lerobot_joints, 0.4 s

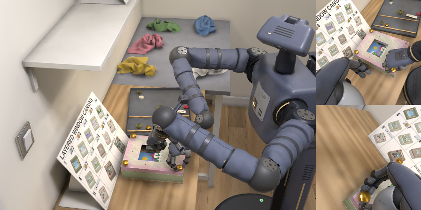R joints 99 5 -112 110 52 -73 107, 452 84 89, 0 1 -100, 98 18 0, 18, tips 14 28 124, 24 61 125, 7 62 125, -10 43 56, -22 42 51. L joints 102 50 -82 85 118 -91 -3, 502 211 307, -45 0 -90, -57 77 29, 77, tips 15 -1 124, 24 -92 126, 6 -93 125, -10 -40 66, -21 -39 60. Torso joints 659. Base. Camera 653 1139 1165, -9 -81 -59, -99 13 -2
{"right_j1.pos": 99.0, "right_j2.pos": 4.9, "right_j3.pos": -111.8, "right_j4.pos": 110.1, "right_j5.pos": 52.4, "right_j6.pos": -73.4, "right_j7.pos": 106.7, "right_grip.pos": 19, "right_thumb_x.pos": 14.4, "right_thumb_y.pos": 28.0, "right_thumb_z.pos": 124.3, "right_index_x.pos": 24.0, "right_index_y.pos": 60.9, "right_index_z.pos": 125.4, "right_middle_x.pos": 6.8, "right_middle_y.pos": 61.9, "right_middle_z.pos": 125.4, "right_ring_x.pos": -9.9, "right_ring_y.pos": 43.4, "right_ring_z.pos": 55.6, "right_little_x.pos": -21.7, "right_little_y.pos": 41.6, "right_little_z.pos": 50.8, "left_j1.pos": 101.8, "left_j2.pos": 49.6, "left_j3.pos": -81.6, "left_j4.pos": 85.5, "left_j5.pos": 118.4, "left_j6.pos": -90.8, "left_j7.pos": -2.6, "left_grip.pos": 80, "left_thumb_x.pos": 15.3, "left_thumb_y.pos": -0.5, "left_thumb_z.pos": 124.4, "left_index_x.pos": 24.2, "left_index_y.pos": -92.4, "left_index_z.pos": 125.5, "left_middle_x.pos": 6.5, "left_middle_y.pos": -92.7, "left_middle_z.pos": 125.4, "left_ring_x.pos": -9.9, "left_ring_y.pos": -40.2, "left_ring_z.pos": 65.9, "left_little_x.pos": -21.2, "left_little_y.pos": -38.6, "left_little_z.pos": 59.7, "t1.pos": 658.9, "forward.pos": 0.0, "left.pos": 0.0, "turn_left.pos": 0.0}

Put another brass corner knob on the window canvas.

{"right_j1.pos": 92.1, "right_j2.pos": -2.9, "right_j3.pos": -105.2, "right_j4.pos": 100.6, "right_j5.pos": 59.6, "right_j6.pos": -97.0, "right_j7.pos": 128.3, "right_grip.pos": 3, "right_thumb_x.pos": 15.3, "right_thumb_y.pos": 38.6, "right_thumb_z.pos": 122.1, "right_index_x.pos": 23.2, "right_index_y.pos": 56.1, "right_index_z.pos": 124.2, "right_middle_x.pos": 6.6, "right_middle_y.pos": 57.1, "right_middle_z.pos": 123.3, "right_ring_x.pos": -10.0, "right_ring_y.pos": 43.6, "right_ring_z.pos": 55.3, "right_little_x.pos": -21.3, "right_little_y.pos": 41.6, "right_little_z.pos": 50.8, "left_j1.pos": 101.7, "left_j2.pos": 49.5, "left_j3.pos": -81.6, "left_j4.pos": 85.5, "left_j5.pos": 118.4, "left_j6.pos": -90.7, "left_j7.pos": -2.5, "left_grip.pos": 81, "left_thumb_x.pos": 15.4, "left_thumb_y.pos": 0.3, "left_thumb_z.pos": 124.4, "left_index_x.pos": 24.1, "left_index_y.pos": -92.9, "left_index_z.pos": 125.5, "left_middle_x.pos": 6.4, "left_middle_y.pos": -92.5, "left_middle_z.pos": 125.3, "left_ring_x.pos": -9.9, "left_ring_y.pos": -40.1, "left_ring_z.pos": 65.6, "left_little_x.pos": -20.6, "left_little_y.pos": -38.8, "left_little_z.pos": 59.0, "t1.pos": 659.3, "forward.pos": 0.0, "left.pos": 0.0, "turn_left.pos": 0.0}
